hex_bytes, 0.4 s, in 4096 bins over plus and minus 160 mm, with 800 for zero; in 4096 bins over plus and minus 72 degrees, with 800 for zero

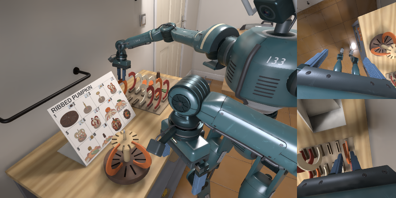R -179 559 1113, -7 99 -14, -88 1 47, 24. L 72 393 298, 0 100 0, -49 0 87, 110. Base. Camera 719, 0 54 84, 100 1 0

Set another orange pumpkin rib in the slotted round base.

7E08018CE7FA7FC7FFC90800800800800800800000800800800
